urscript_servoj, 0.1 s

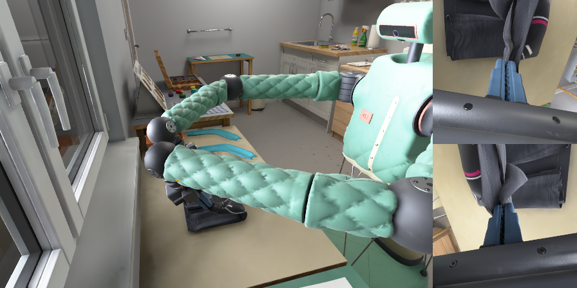R joints 92 19 -92 72 121 -98 -37, 834 30 89, -48 16 -86, 88 7 -48, 3. L joints 93 33 -93 77 119 -103 -46, 841 153 92, -48 -15 -86, -88 9 47, 3. Torso joints 447. Base. Camera 936 738 577, -20 -87 -45, -97 24 -4
servoj([1.6125, 0.3276, -1.6134, 1.2589, 2.1133, -1.7124, -0.6440]) # right
rq_move(249) # right
servoj([1.6243, 0.5716, -1.6256, 1.3440, 2.0824, -1.7936, -0.8033]) # left
rq_move(248) # left
set_torso([0.447])
set_base([0.000, 0.000, 0.0000])

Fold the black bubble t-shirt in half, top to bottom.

servoj([1.6027, 0.3028, -1.6252, 1.2001, 2.1255, -1.7380, -0.6801]) # right
rq_move(254) # right
servoj([1.6079, 0.5478, -1.6285, 1.2898, 2.0895, -1.8125, -0.8289]) # left
rq_move(254) # left
set_torso([0.443])
set_base([0.000, 0.000, -0.0002])
